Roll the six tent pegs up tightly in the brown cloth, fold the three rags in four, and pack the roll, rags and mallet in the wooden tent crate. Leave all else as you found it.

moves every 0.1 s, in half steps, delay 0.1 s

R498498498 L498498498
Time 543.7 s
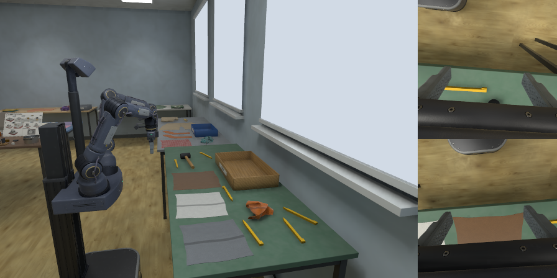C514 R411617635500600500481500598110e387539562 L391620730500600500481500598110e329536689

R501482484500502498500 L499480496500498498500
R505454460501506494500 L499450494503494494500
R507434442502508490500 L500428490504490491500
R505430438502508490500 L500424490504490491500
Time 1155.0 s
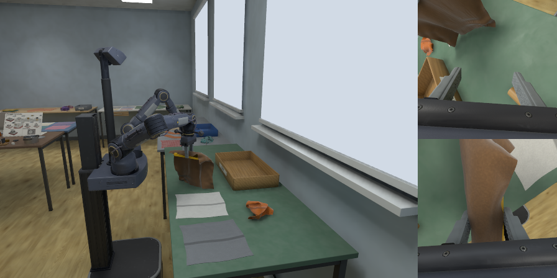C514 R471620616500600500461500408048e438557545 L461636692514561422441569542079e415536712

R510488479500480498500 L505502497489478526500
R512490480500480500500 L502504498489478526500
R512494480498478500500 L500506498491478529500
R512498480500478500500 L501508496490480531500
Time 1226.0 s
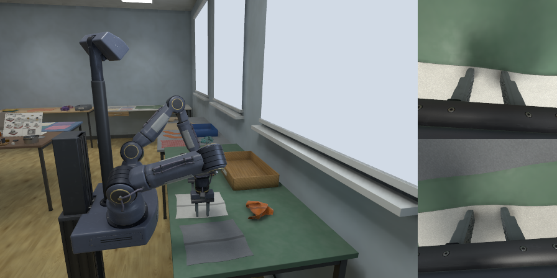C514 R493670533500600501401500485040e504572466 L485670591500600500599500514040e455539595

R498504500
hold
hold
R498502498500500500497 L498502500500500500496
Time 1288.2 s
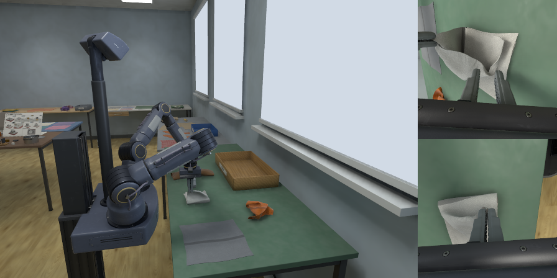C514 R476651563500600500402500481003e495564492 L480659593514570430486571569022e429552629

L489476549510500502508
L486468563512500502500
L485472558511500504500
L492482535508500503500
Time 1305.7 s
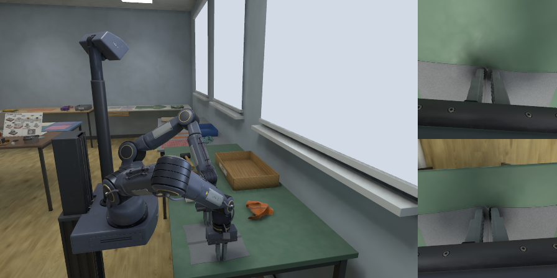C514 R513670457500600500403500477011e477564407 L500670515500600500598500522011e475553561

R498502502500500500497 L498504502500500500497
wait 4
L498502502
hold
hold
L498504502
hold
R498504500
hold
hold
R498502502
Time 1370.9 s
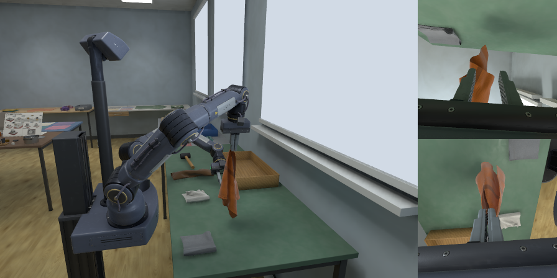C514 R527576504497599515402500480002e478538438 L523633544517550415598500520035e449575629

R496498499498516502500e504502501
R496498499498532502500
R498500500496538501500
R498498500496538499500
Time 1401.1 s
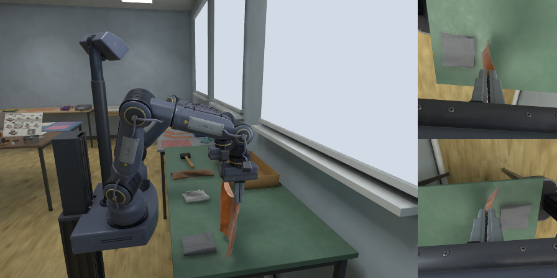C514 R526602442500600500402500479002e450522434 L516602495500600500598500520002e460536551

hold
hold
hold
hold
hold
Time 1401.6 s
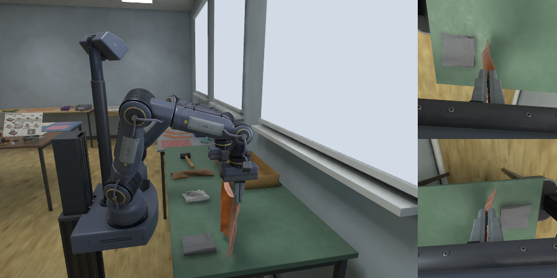C514 R526602442500600500402500479002e450522434 L516602495500600500598500520002e460536551

R499516508500502500500 L499516508496500499500
R501532516 L499532514492500499500
R507538520 L505538517492500499500
R511536518 L511534516492500499500
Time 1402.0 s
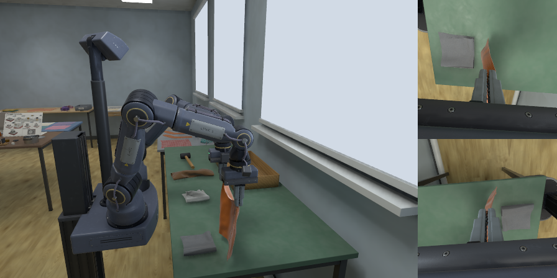C514 R527606444500600500402500480002e452523434 L516607497501600497598500520002e461536553

R518530513 L520530512492500499500
R526526513 L528528511492500499500
R530526512 L530526512492500499500
R531528510 L528528511492500499500
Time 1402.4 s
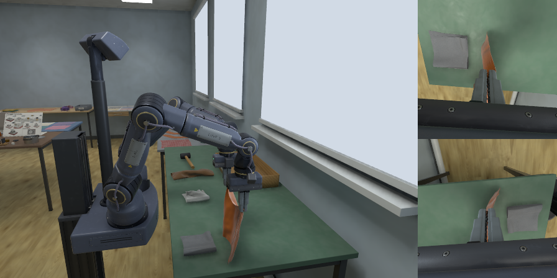C514 R532613446500600500402500480002e458526434 L521614499501600491598501520002e464539557

R529528509 L527528509492500497500
R527530507 L527530507492500497500
R527530507 L527530507492500499500
R527530507 L527530509490500498500
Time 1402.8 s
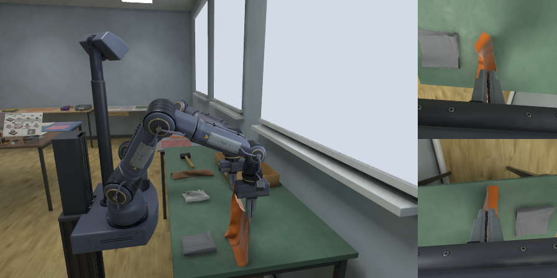C514 R538620448500600500402500480002e466530435 L528620501503599486598500520002e468543559

R527530509 L527532509491500496500
R525530509 L527530509492500497500
R525532507501500496500 L525532507495500495500
R527532507501500494500 L525532507495500495500
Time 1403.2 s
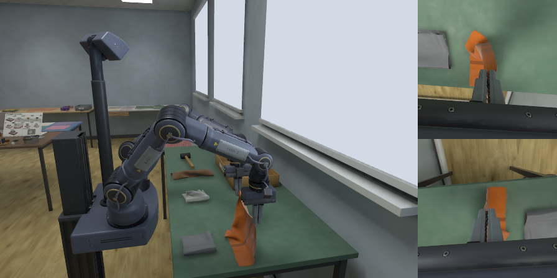C514 R545627449500600500402500480002e473535436 L534627502504598480598500519002e472548561

R525532507501500494500 L525532507495500493500
R525532507501500494500 L527534509493500493500
R525534507501500494500 L525534509493500493500
R525534509501500494500 L525532507495500493500
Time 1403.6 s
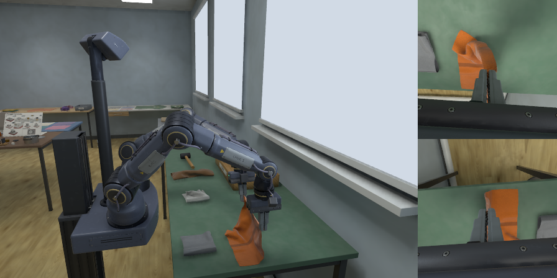C514 R551635450504600501402504481002e479539436 L540635503508597476598496519002e475553562

R525532507501500494500 L525532507495500493500
R523530506499500494500 L523532506495500493500
R513518504 L513520506
R504504503500500498500 L501504504498500498500
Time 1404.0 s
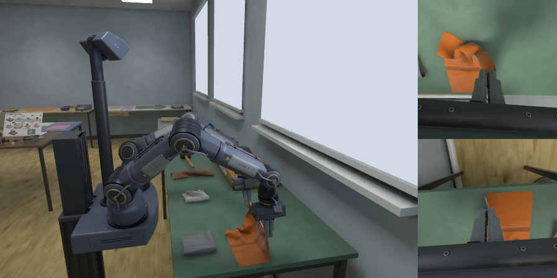C514 R556642452508600501402508481002e484544437 L546642504513595473598493519002e478558563

hold
hold
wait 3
R498500502 L500500502
R508510503500500498500 L509512504498500498500
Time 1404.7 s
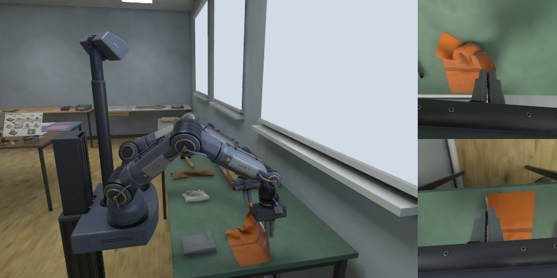C514 R557642452508600502402508481002e484545437 L546642504513595472598492520002e478559564

R519522506503500496500 L519524506497500493500
R525530509505498495500 L525530507497500493500
R525530509505498493500 L525530507496500491500
R523528508503500492500 L523528506496500491500
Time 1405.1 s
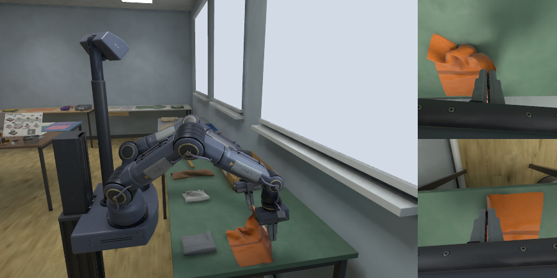C514 R560646452510599504402510480002e487549437 L550646505516594471598490520002e480562564

R523528506503500494500 L523528506496500491500
R525530507505498495500 L525528507497502493500
R525528507505498493500 L527530507497500493500
R525526507505500493500 L525528507498500491500
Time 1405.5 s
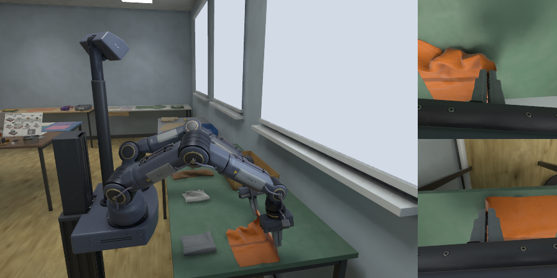C514 R566653454514599507403515480002e491555437 L555653506521592468597485519002e482568564

R525526509505500495500 L525526507498500491500
R527526509505500495500 L527526507498502491500
R527526507505498493500 L527528507497502493500
R527526507505498493500 L527526509497500493500
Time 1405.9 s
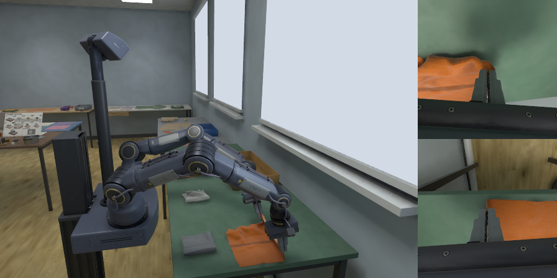C514 R572659455518598511404519481002e495562436 L562659507526591466596480519002e484575564

R527526507505500495500 L527526507498500491500
R529526509503500494500 L527526507499500492500
R525522507501500494500 L525524507499500494500
R515512505 L515514505
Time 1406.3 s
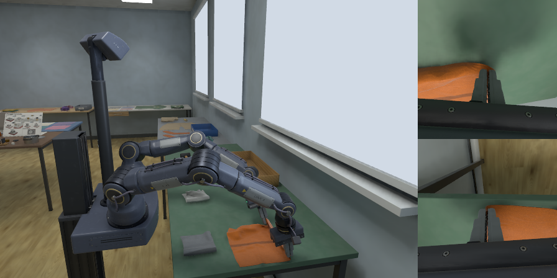C514 R579665456521597514405524481002e498570437 L568665508530589465595476519002e486583563

R504502503500500498500
hold
hold
hold
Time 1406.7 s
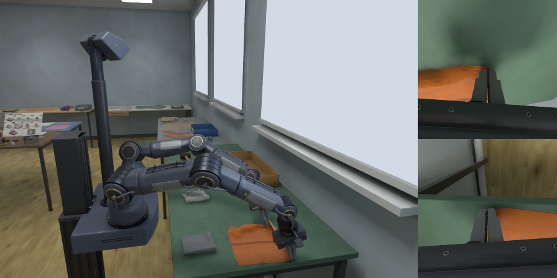C514 R581667457523596515405525481002e499572437 L570667509531588465595474519002e486587562

hold
hold
L498496502
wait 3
R498496502500500500514 L498496500500500500514
R498494502500500500524 L498494502500500500524
R498494502
R498494502 L498494502
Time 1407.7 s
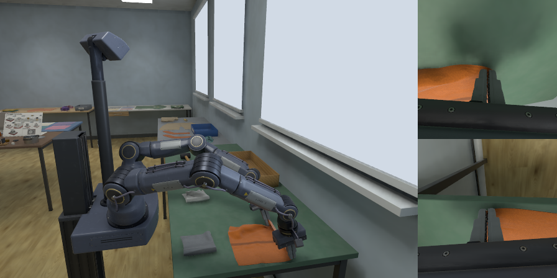C514 R581667457523596515405525481002e499572437 L571667509531588465595475519002e486587562

hold
R498494502 L496496501
R496486499 L493488505
R492476499 L490478510
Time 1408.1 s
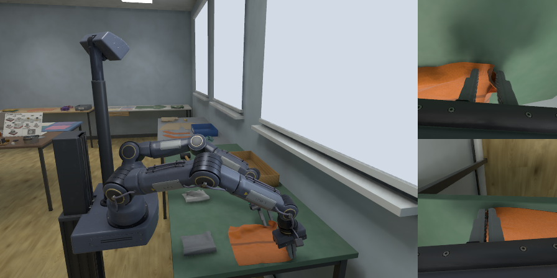C514 R581667457523596515405525481010e499572437 L570666509531588465595475519026e486586562

R491472496 L488474512
R491472496 L488474512
R492472497 L490474512
R492472499 L490476512
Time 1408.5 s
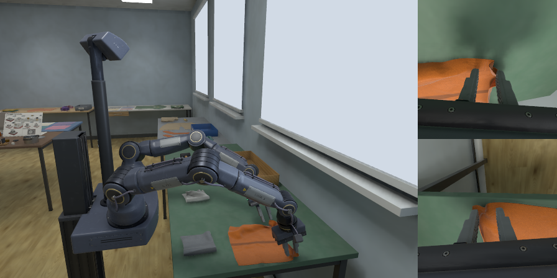C514 R580662456523596515405525481026e497568436 L569662511531588465595474519026e485581565

R494482501 L492484509
R496492501
hold
hold
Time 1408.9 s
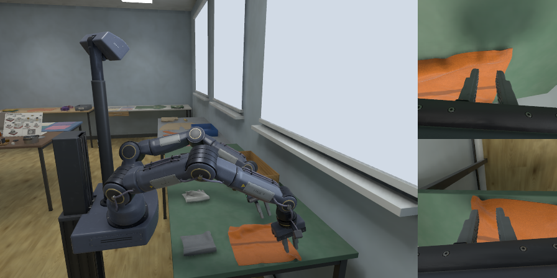C514 R579658455523596515405525481026e496565436 L568659512531588465595475519026e485578567

R481480505491500504508 L480478500507498507509
R466464508484502509514 L464458499513498517514
R458456509483502513500 L456452498516496521500
R452462505485502516500 L454460498518496522500
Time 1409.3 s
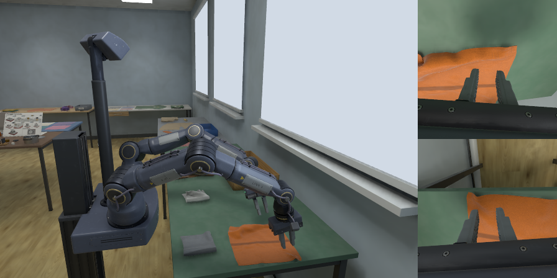C514 R575654456518598508404520480027e495561438 L563653512524592470596481519026e484573565

R449466503489502516500 L450466493518498522500
R443470500495500517500 L445470490518498522500
R444472496497500518500 L445474488518498522500
R445474498497500516500 L448474486517498519500
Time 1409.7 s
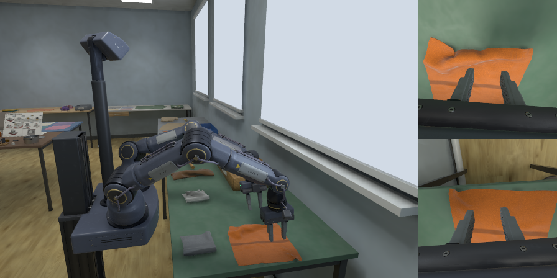C514 R564647456506600501402507480040e492553441 L553647510509598484598494520040e482568558

R465484500498500510500 L467484494512500512500
hold
R498498502
hold
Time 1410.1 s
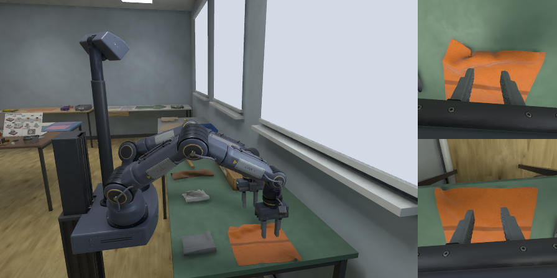C514 R558645456501600500402501480040e489550441 L548644509502600491598500519040e480566552

hold
hold
R500520500498502500500 L504522499504502501500
R502544498498504500500 L511544496508504501500
R506556499500506500500 L516558493510504502500
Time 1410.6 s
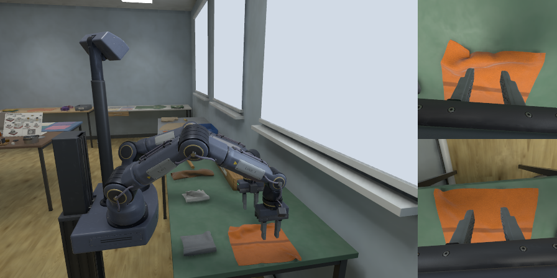C514 R558648456500600500402500481040e490550441 L548648508501600493598500518040e481568551

R504554499500506500500 L515552495510504502500
R502552500500504500500 L509552498508504501500
R500554500 L504554499
R498554500500502500500 L500558500
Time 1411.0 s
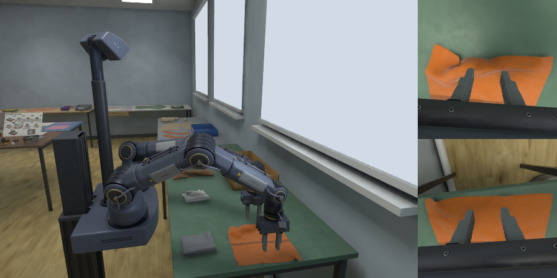C514 R560660455500600500401500484040e494557442 L552659507500600499599500516040e483582543

R498550502 L498554502
R498530502 L498532502
L498510502
R498498502
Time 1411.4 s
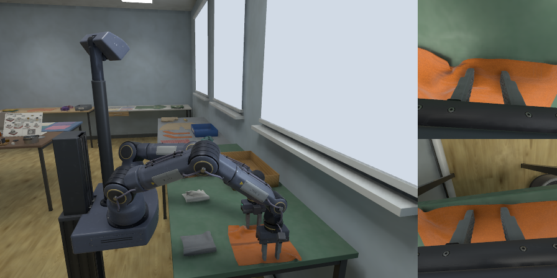C514 R560668455500600500401500485040e498563442 L552669507500600499599500516040e484589541

hold
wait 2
R498502502 L495500503502500500500
R498504502 L495504503
R498506502 L495506503502502500500
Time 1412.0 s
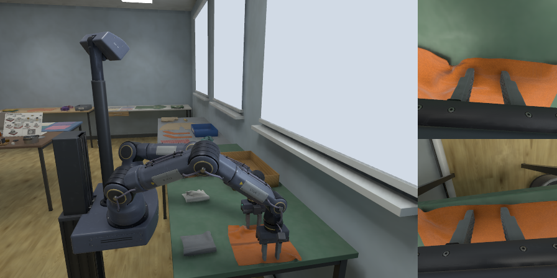C514 R560669455500600500401500485040e498563442 L552669507500600500599500516040e484590541

R498506502 L497504504
hold
L496500501
R498498502500498500500
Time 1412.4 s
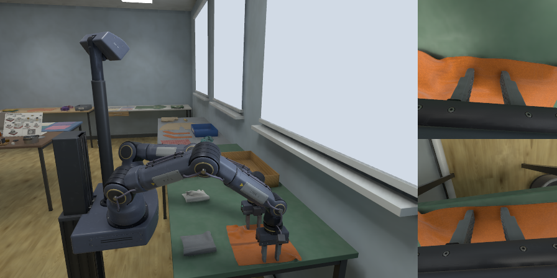C514 R560670455500600500401500485040e498564442 L552670507499600501599500515040e484592540

hold
hold
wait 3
L495498503
hold
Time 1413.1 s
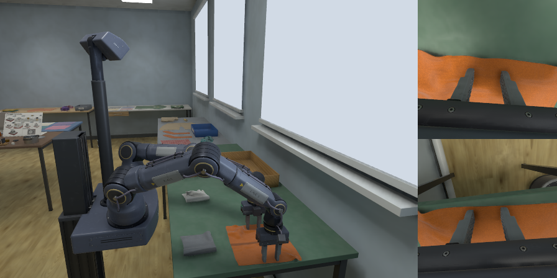C514 R560670455500600500401500484040e498565442 L552670507500600501599500515040e484591540

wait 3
R498502502 L496500501
R498504502 L496504501
R498504502 L497506504
R498504502500500500495 L497506504500500500495
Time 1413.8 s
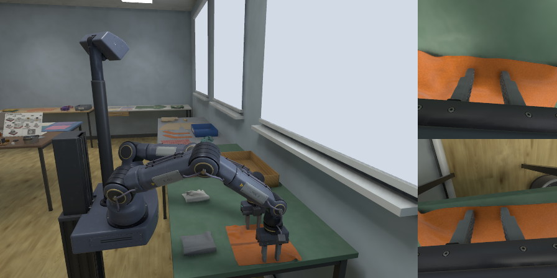C514 R560670455500600500401500484040e498565442 L552670507500600501599500515040e484591540

hold
R498506502500500500495
hold
R496504501500500500496 L496504501500500500496
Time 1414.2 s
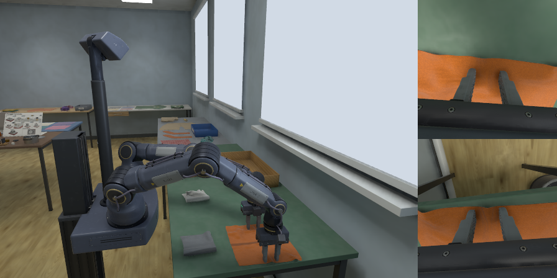C514 R560670456500600500401500484035e498565442 L552670507500600500599500515035e484592540

hold
hold
hold
R498502502500500500495 L496504501500500500495
hold
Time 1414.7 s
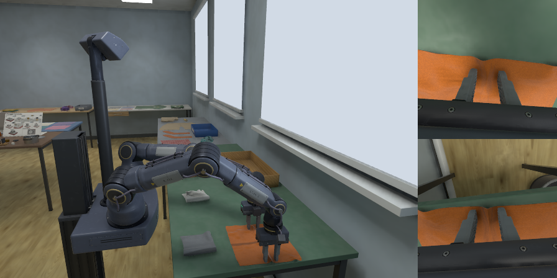C514 R560670456500600500401500484031e498565442 L552670507500600501599500515031e484592540

hold
R496504501
R496504501500500500497 L495504503500500500496
hold
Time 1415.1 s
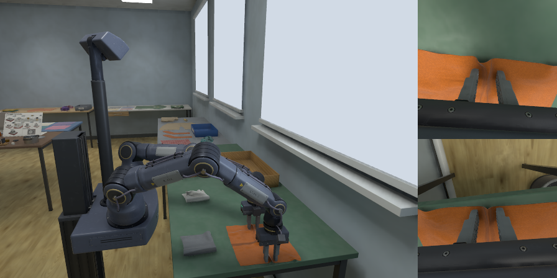C514 R560670456500600500401500484024e498565442 L552670507500600501599500515023e484591540

hold
L496504501
R498504502500500500495 L496504501500500500496
hold
hold
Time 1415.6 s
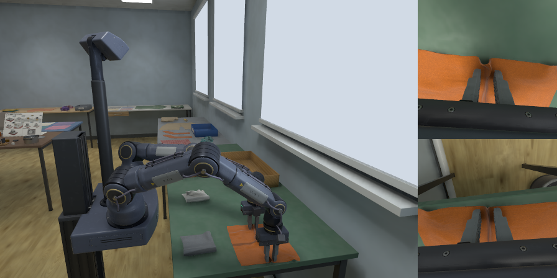C514 R560670456500600500401500484019e498565442 L552670507500600501599500515019e484591540

hold
R498502502500500500496 L496506501500500500496
hold
R496504501 L495504503
hold
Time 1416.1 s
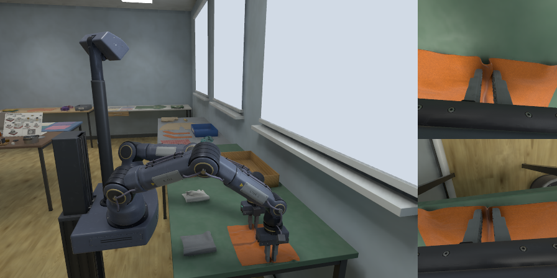C514 R560670456500600500401500484015e498565442 L552670507500600501599500515015e484591540

R496504501500500500496 L496504501500500500496
hold
hold
hold
R498504502500500500497 L496506501500500500497
